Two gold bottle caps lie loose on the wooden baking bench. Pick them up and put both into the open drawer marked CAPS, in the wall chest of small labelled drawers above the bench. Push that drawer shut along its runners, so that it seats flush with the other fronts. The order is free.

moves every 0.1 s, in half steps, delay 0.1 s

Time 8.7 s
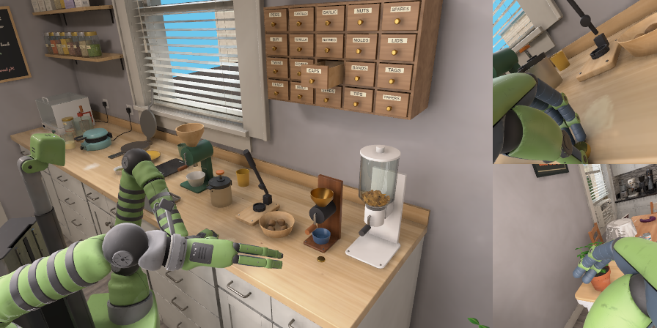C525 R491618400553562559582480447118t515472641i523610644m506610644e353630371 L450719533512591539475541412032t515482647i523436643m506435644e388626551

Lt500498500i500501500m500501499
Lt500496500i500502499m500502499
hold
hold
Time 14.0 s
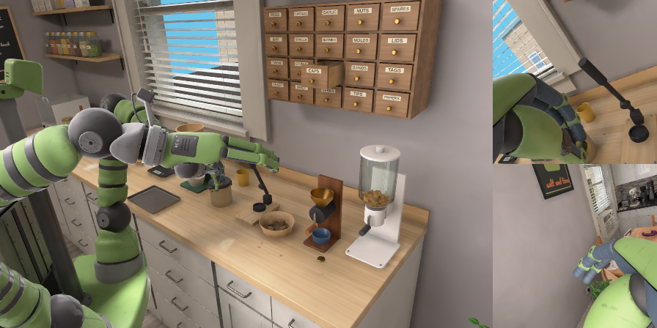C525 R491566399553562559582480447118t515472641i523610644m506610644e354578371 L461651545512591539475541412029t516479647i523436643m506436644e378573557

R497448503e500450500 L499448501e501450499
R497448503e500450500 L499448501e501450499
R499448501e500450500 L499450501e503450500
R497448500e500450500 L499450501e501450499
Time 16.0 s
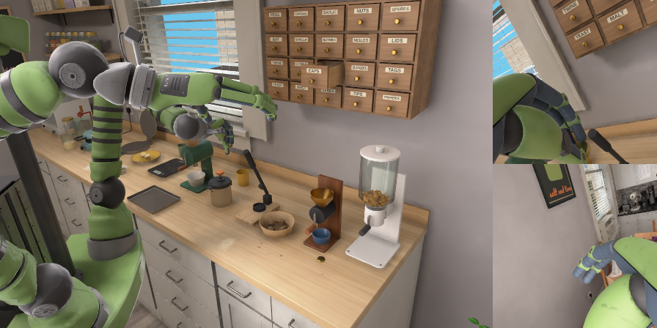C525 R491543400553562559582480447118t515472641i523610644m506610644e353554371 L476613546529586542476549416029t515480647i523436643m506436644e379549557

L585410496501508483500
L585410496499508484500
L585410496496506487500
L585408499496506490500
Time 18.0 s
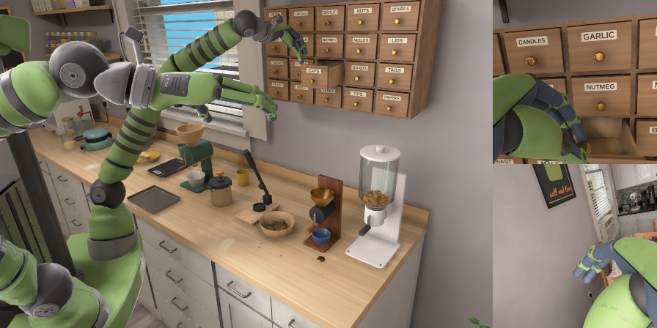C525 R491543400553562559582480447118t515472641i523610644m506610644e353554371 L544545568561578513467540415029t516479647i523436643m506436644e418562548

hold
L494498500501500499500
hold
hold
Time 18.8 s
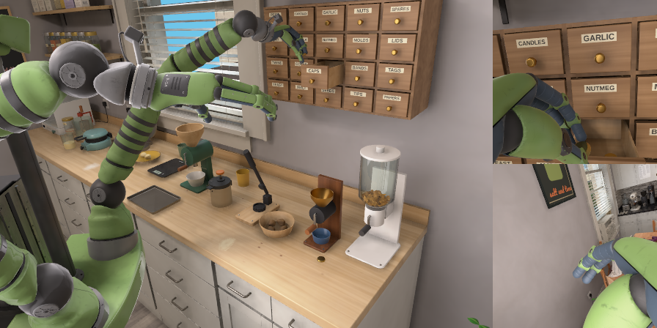C525 R491543400552562559582480447118t515472641i523610644m506610644e353554371 L544544569562577513467541415029t516479647i523436643m506436644e418562549

L515496559490492477500
L525496567487492474500
L535500560483502475500
L543510545480514480500
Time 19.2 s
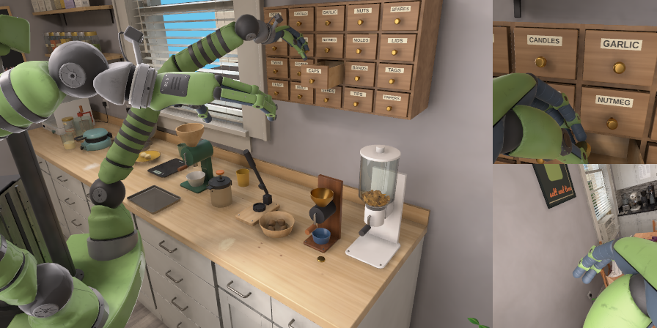C525 R491542400553562559582480447118t515472641i523610644m506610644e353554371 L548544578571569512477539411029t516479647i523436643m506436644e417563552

L544524525479526489500
L541538506482534498500
L537546494484538503500
L533548486487538506500
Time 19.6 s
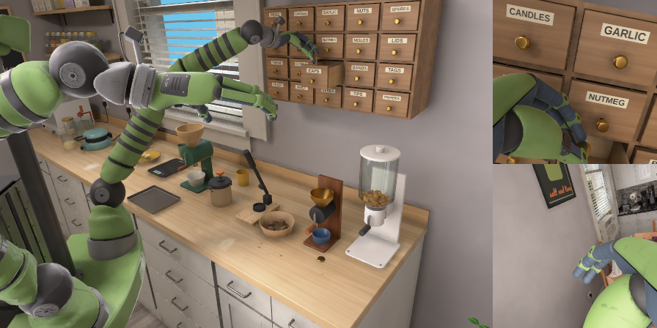C525 R491543400552562559582480447118t515472641i523610644m506610644e353554371 L557549581575565492464530411029t516479647i523436643m506436644e420567558

L529548485490536507500
L526546484493532507500
L523544487494528505500
L519538488495526507500
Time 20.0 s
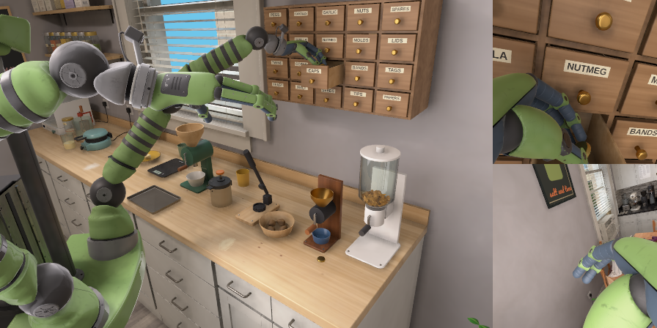C525 R491543400552562559582480447118t515472641i523610644m506610644e353554371 L562558577568568472445523420029t516479647i523436643m506436644e424572563

L519536491495524507500
L519536494495522507500t499497500i500502500
L515530492497518505500
L509522492497516503500
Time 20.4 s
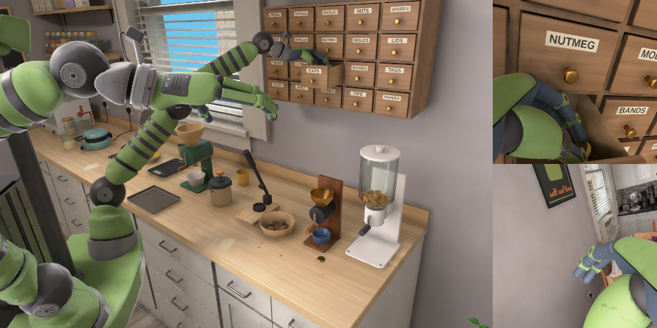C525 R491543400552562559582480447118t515472641i523610644m506610644e353554371 L566565575561569461433518428029t515479647i523436644m506436644e431579564

hold
L500506497
hold
L496498498
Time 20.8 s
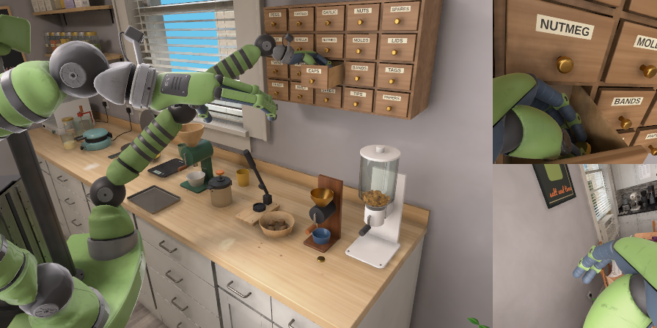C525 R491542400552562559582480447118t515472641i523610644m506610644e353554371 L567567574558569457429517431029t515479647i523436644m506436644e435582564

hold
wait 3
L494498500
hold
hold
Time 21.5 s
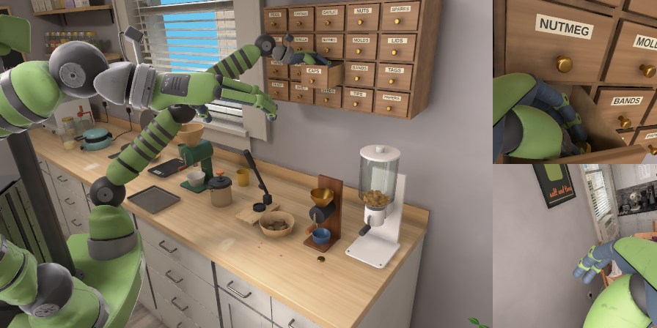C525 R491543400552562559582480447118t515472641i523610644m506610644e353554371 L567567574558569457429517431029t515479647i523436644m506436644e434582564

hold
L497498500
hold
Lt500499500i500501500m500501500
Lt500501500i500501500m500501500
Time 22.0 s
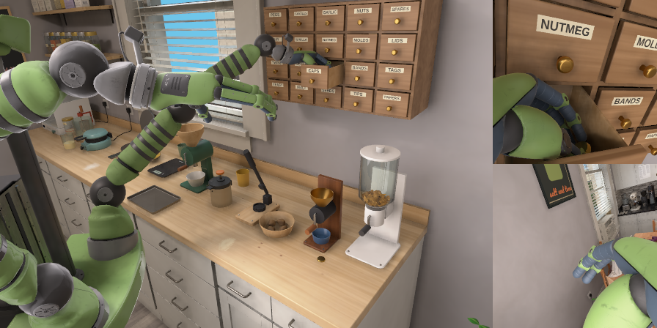C525 R491543400552562559582480447118t515472641i523610644m506610644e353554371 L567567574558569457429517431029t515479647i523436644m506436644e434582564

Li500499500m500499500
Lt500502500i500498500m500498500
Lt500502500i500497500m500497500
Lt500503500i500497500m500497500
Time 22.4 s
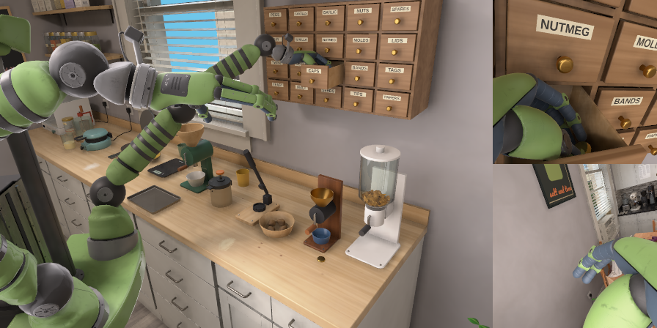C525 R491542400552562559582480447118t515472641i523610644m506610644e353554371 L567567574558569457429517431031t515481647i523435644m506435644e434582564

Lt500504500
Lt500505500i500500499
Li500501500
Lt500505499
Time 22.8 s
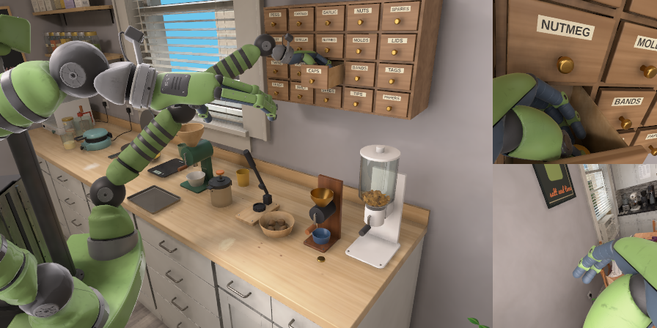C525 R491542400552562559582480447118t515472641i523610644m506610644e353554371 L567567574558569457429517431035t515482647i523432644m506432644e434582564

Lt500506499
hold
L492492500500496500500
L486480502501490499500t499507499
L477468504503484497500
L474460507503480495500
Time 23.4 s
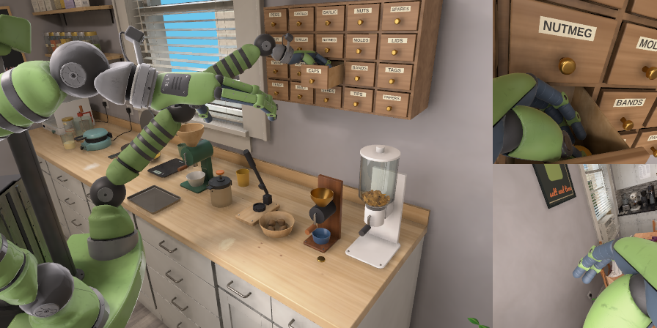C525 R491543400552562559582480447118t515472641i523610644m506610644e353554371 L566566575559570459431517430036t515483647i523433644m506432644e433581564

L471458507505478493500
L473458506505478493500t500507499
L471454507505476493500
L468448512506476492500t500508498
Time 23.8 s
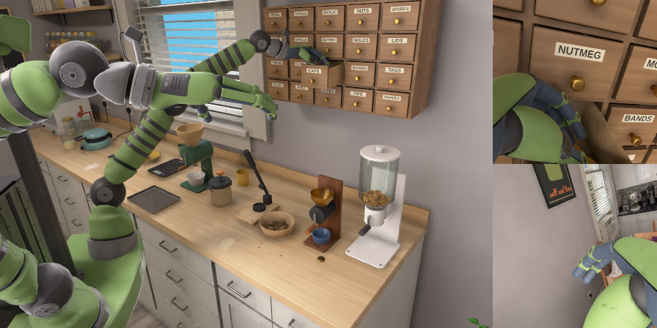C525 R491543400552562559582480447118t515472641i523610644m506610644e353555371 L563561577566569469441521422035t514483647i523433644m506434644e426574564

L465442515508474491500t501508498m501494500e475474487
L467454511507474493500
L468456507509470495500m500500499
L464454508512466495500m500501500
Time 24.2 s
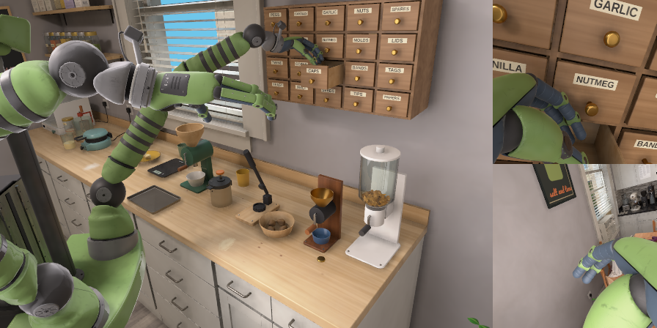C525 R491542400552562559582480447118t515472641i523610644m506610644e353554371 L559552580573566482455526414038t516485646i523433644m506431644e421569562

L457456500516466499500t499503499
L450464489521466505500t499500500
L447474467523476514500t499499500m500501500
L451490442521490524500
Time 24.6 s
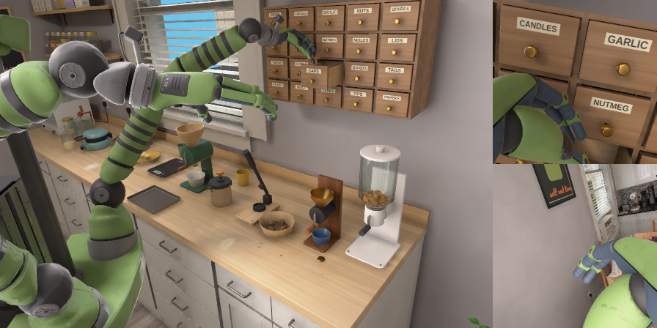C525 R491543400552562559582480447118t515472641i523610644m506610644e353554371 L552545581575566503474534410040t515487646i523433644m506432644e418565556

L460500431517502528500
L471502437513508526500
L483500457507508520500
L490498477
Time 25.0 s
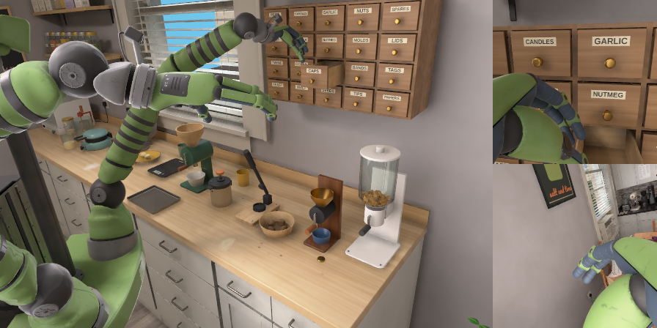C525 R491543399552562559582480447118t515472641i523610644m506610644e353554371 L545544571565575514471541414039t515486646i523433644m506433644e417562550

hold
hold
hold
hold
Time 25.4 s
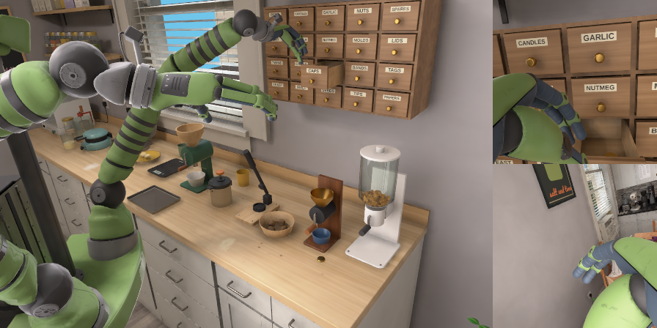C525 R491543400552562559582480447118t515472641i523610644m506610644e353554371 L544544568561578513467540415039t515486646i523433644m506433644e418562548

hold
L499498501
hold
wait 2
L489502499504510499500
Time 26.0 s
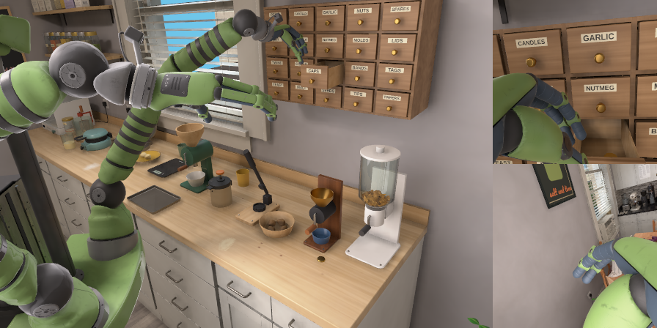C525 R491543399552562559582480447118t515472641i523610644m506610644e353554371 L544544568561578513467540415039t515486646i523433644m506433644e418562548

L480504496507520499500
L469508493511530501500
L465510488511538503500
L464514484511542503500
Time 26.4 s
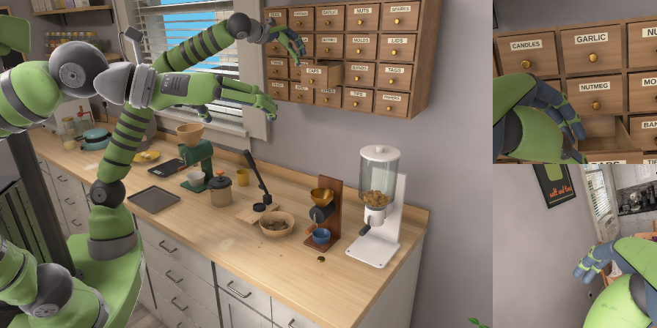C525 R491542400552562559582480447118t515472641i523610644m506610644e353554371 L542545568563577510459544420039t515486646i523433644m506433644e410559553

L463516482510544502500
L461520481511544501500
L460522479510544502500
L460528477510544502500
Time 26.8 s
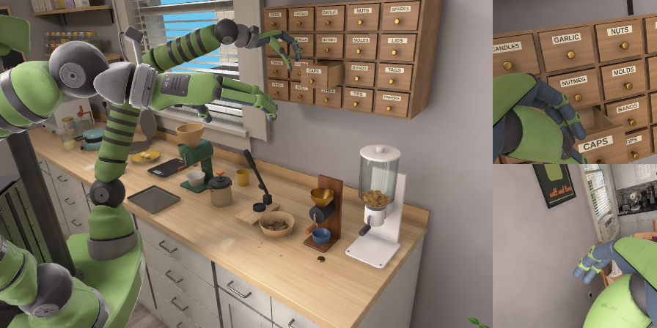C525 R491543400552562559582480447118t515472641i523610644m506610644e353554371 L535549563563578498437549439039t515486646i523433644m506433644e396555560

L460532474507546502500
L461538471505546503500
L461540468504546504500
L461548465504546504500
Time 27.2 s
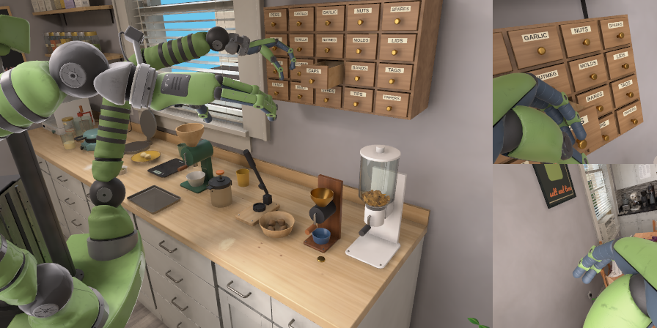C525 R491543400552562559582480447118t515472641i523610644m506610644e354554371 L529554558560579487424550459038t515486646i523433644m506433644e385553564

L462556461501546504500
L463566455498544504500
L464578451495544507500
L466590444494542508500
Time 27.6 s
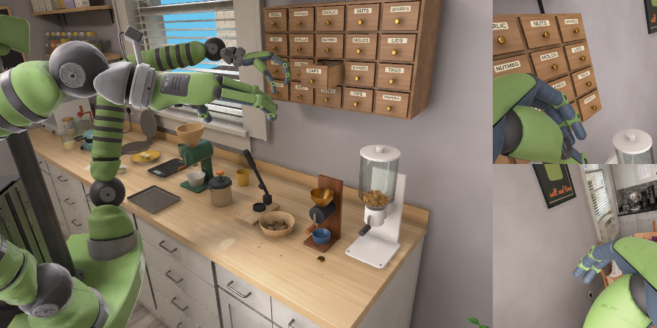C525 R491542400552562559582480447118t515472641i523610644m506610644e354554371 L521566550551581471414548484038t515486646i523433644m506433644e378552565

L468600440491540508500
L474608438490536509500
L479612438487530509500
L485614438487524512500
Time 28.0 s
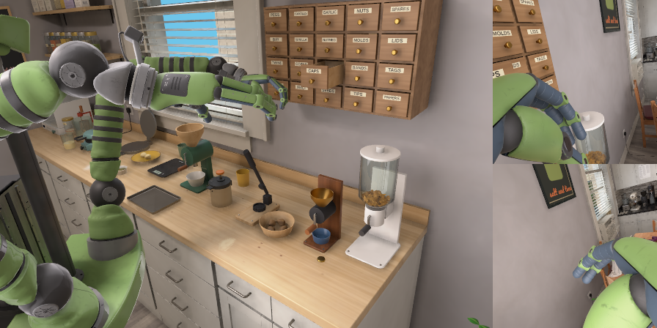C525 R491542400552562559582480447118t515472641i523610644m506610644e354554371 L516582540539582458410544501038t515486646i523433644m506433644e377552566

L489616443487518512500
L493618444488512511500e535518527
L497620446488508511500e541524533
L501620448488504511500
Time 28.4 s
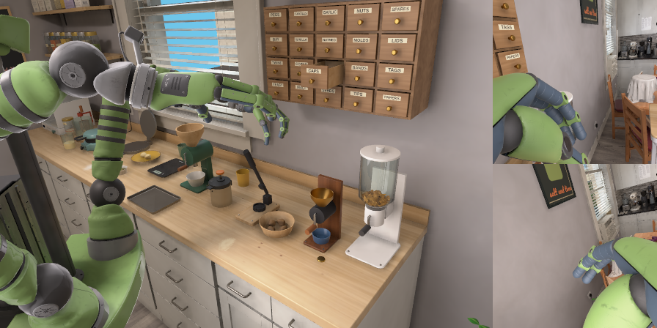C525 R491543400552562559582480447118t515472641i523610644m506610644e353554371 L514605527527580446408538509038t515486646i523433644m506433644e382554569

L506620449490502509500
L508622452492498509500
L512622454494494508500
L517622456497492508500
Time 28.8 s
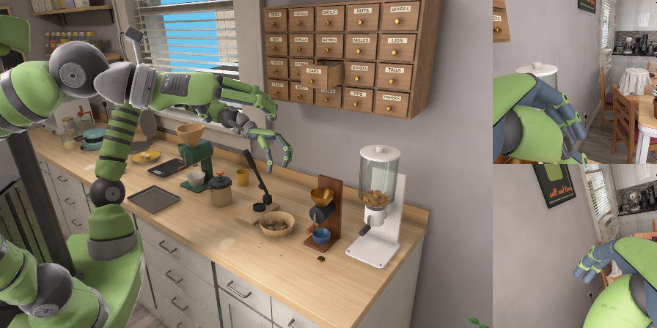C525 R491543400552562559582480447118t515472641i523610644m506610644e353554371 L515627518522578441406532508038t515486646i523433644m506433644e392560576

L519624459500490508500
L525622462503488506500
L529622466505486506500
L534618472511484503500
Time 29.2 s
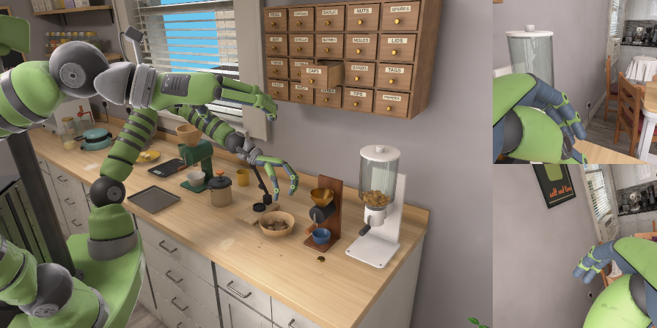C525 R491543400552562559582480447118t515472641i523610644m506610644e353554371 L519650511522579443404528502038t515486646i523433644m506433644e406576589

L538616474515484502500
L542616475523484498500
L548614481529482496500e590590484
L552608489536484495500e587574465
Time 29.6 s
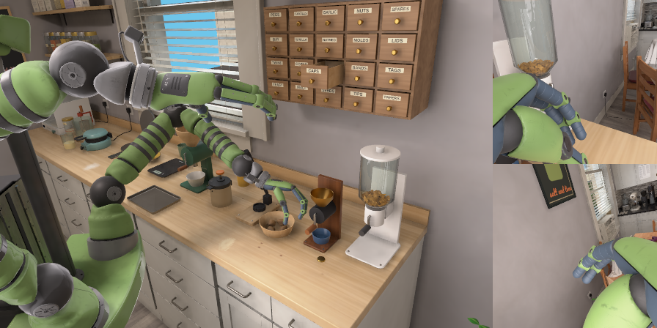C525 R491542400553562559582480447118t515472641i523610644m506610644e353555371 L527672507526585453404526495038t515486646i523433644m506433644e422596595

L551598494540486494500e581560452
L550586498544488493500e573542443
L545574502546490491500e566534438
L544562507544494490500
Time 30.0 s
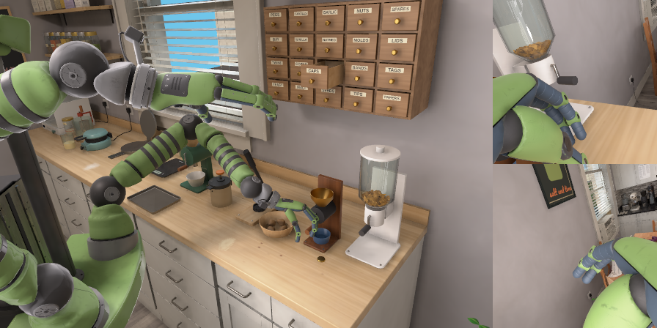C525 R491543400553562559582480447118t515472641i523610644m506610644e353555371 L537690507532592477405531494038t515486646i523433644m506433644e436608588

L542554511544496490500
L540548512544498490500
L538542512546500491500
L536538513544502493500
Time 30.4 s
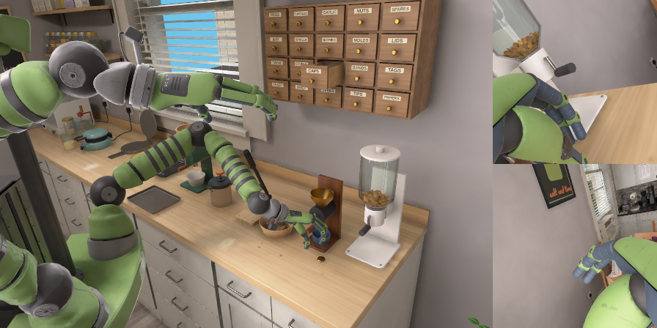C525 R491543400553562559582480447118t515472641i523610644m506610644e353554371 L544699510537593500407537500038t515486646i523433644m506433644e446612578

L533532513541502492500e533522449
L526526514536502492500e526524460
L519518512529502493500
L512510508519502497500
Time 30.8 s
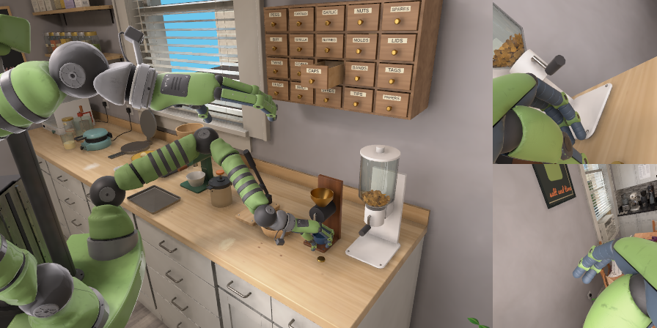C525 R491543399553562559582480447118t515472641i523610644m506610644e353554371 L551705514542587525409540512038t515486646i523433644m506433644e452616568

hold
hold
hold
L506502492492502497500
L515508484486504494500
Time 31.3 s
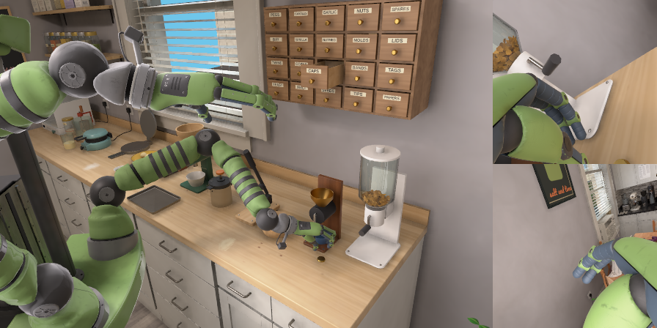C525 R491543399552562559582480447118t515472641i523610644m506610644e353554371 L553706515542585530409540515038t515486646i523433644m506433644e453617565

L519518483482506492500
L513526488485506492500
L506526495489504494500
L499524496
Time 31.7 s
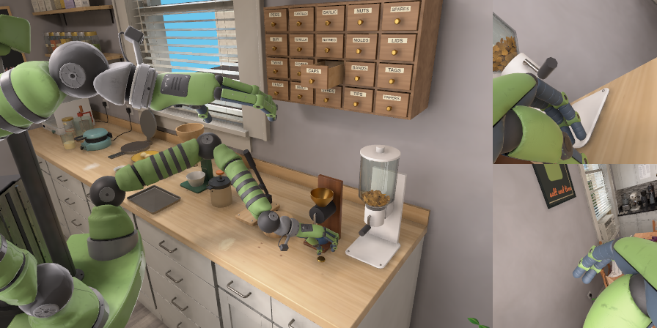C525 R491543399552562559582480447118t515472641i523610644m506610644e353554371 L556709512546586522411544514038t515486646i523433644m506433644e454621567

L489514491496500498500
L477506480494502500500e500510506
L462504467493504501500e498506507
L453502456492504500500e498508507
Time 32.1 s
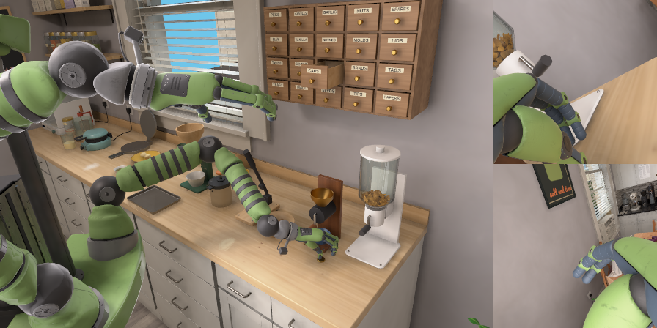C525 R491542399552562559582480447118t515472641i523610644m506610644e353554371 L555712510548586518412546513037t514485646i523433644m506433644e454624568

L443500446490504501500
L434500435487506501500t501502500
L427500428487506501500
L423500426487508501500t502502500e503506497
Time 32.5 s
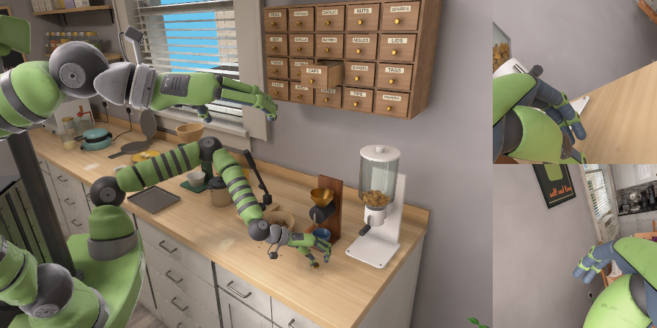C525 R491543399552562559582480447118t515472641i523610644m506610644e353555371 L547712502548587513413547513037t514484646i523433644m506433644e454625569

L429500430489506499500t502503500e506512492
L437500438490506501500e506514492
L446500449493504501500
L457498458493502501500
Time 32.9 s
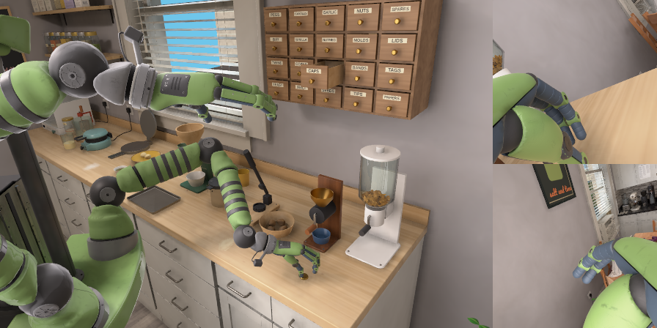C525 R491543399552562559582480447118t515472641i523610644m506610644e353555371 L534712488549587504413548513037t515484647i523433644m506433644e455626567

L469490474494498503500t501503500
L481480488496494504500t501503499
L487474498497484508500t500503499
L489476499495474512500t499500500
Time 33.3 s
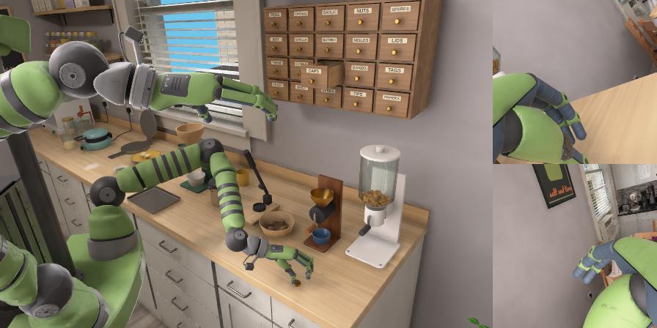C525 R491543399552562559582480447118t515472641i523610644m506610644e353555371 L528712482548588501413547512039t516486647i523433644m506433644e455626566

L486480499495468515500t499499500e509492474
L483486502493466517500e508498476
L476488503493464517500e508500476
L469490504493464517500e507496478
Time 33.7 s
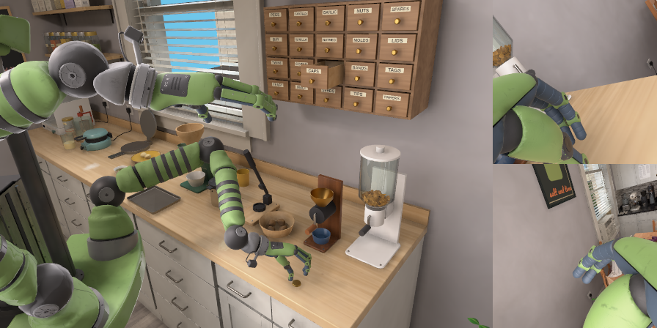C525 R491542399553562559582480447118t515472641i523610644m506610644e353554371 L526708482539592505408539494039t515486646i523433644m506433644e456623562

L464492505493466517500e507500478
L463494506495468515500e505500485
L466496504496474514500e505504485
L470498503497480511500
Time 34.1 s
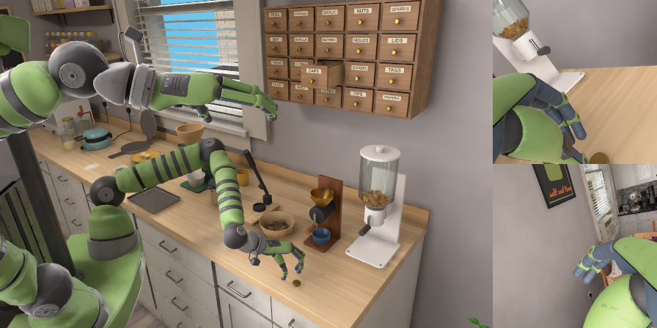C525 R491543399552562559582480447118t515472641i523610644m506610644e353554371 L520707483528596508408529473039t515486646i523433644m506433644e457623559

L480498502498488507500
L490498504
hold
hold
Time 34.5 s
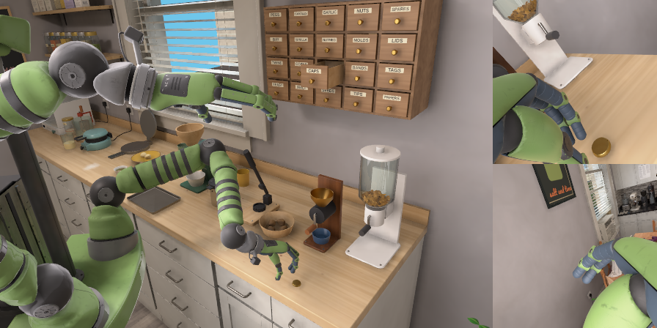C525 R491543399552562559582480447118t515472641i523610644m506610644e353555371 L516707484523597509410524464039t515486646i523433644m506433644e458623557

hold
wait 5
L515502502495498507500
L532506503494498514500
L547510504489500523500
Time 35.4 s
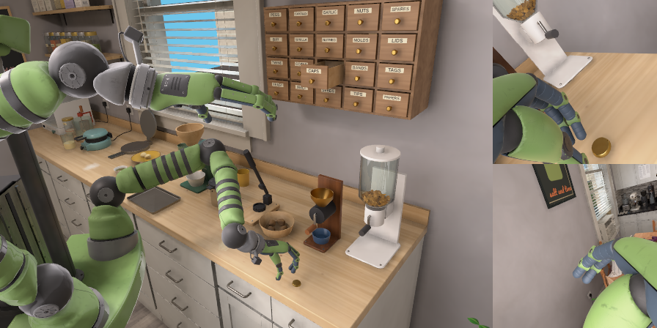C525 R491543399553562559582480447118t515472641i523610644m506610644e353555371 L517707484520598508410522463039t515486646i523433644m506433644e458623557

L547514504488500529500
L538516504487500530500e504530507
L530520503488500529500
L518524502490502522500
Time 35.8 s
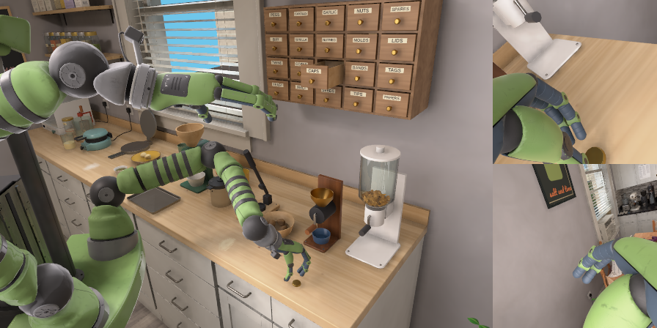C525 R491543399552562559582480447118t515472641i523610644m506610644e353555371 L523710484505600503408506462039t515486646i523433644m506433644e458627558

L511524503492500515500
L504524502
L499522501
L482514495500500500500
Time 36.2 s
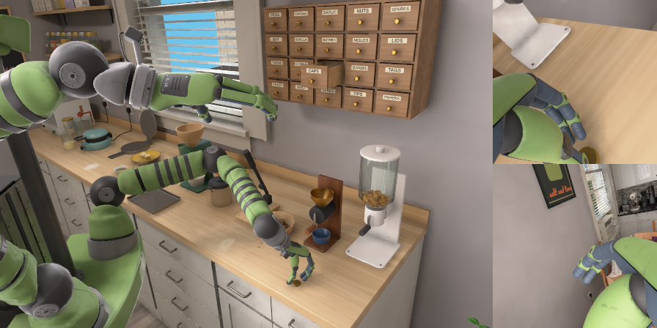C525 R491543399553562559582480447118t515472641i523610644m506610644e353554371 L526714484494600497408493462039t515486646i523433644m506433644e459631558

L465506488
L449500482
L439498477e500500500
L439498477
